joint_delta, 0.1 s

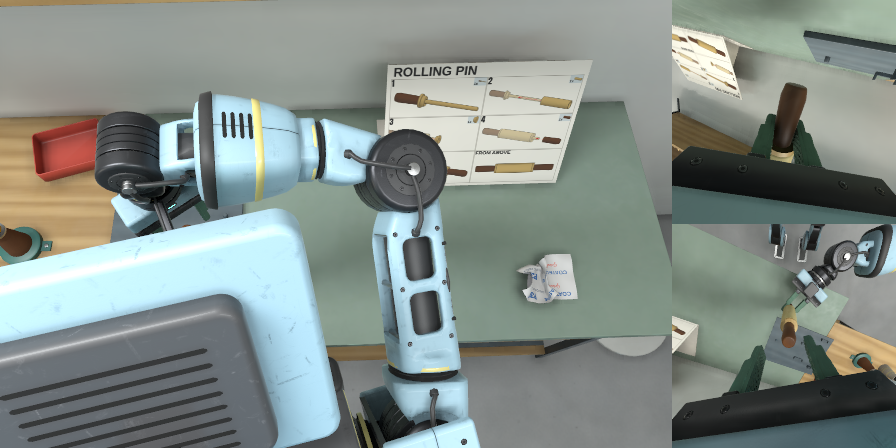R joints 127 14 -84 92 -67 101 -120, 402 -12 403, 0 -1 -100, -35 94 -1, 52. L joints 38 34 -76 120 -51 -42 84, 407 0 123, 81 -58 -6, 58 81 -1, 24. Torso joints 491. Base. Camera 75 -150 1097, 35 -10 -93, -28 -96 0

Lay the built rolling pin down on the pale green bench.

R508582497569511504488500 L556492466525663438398476 T499 B500500500
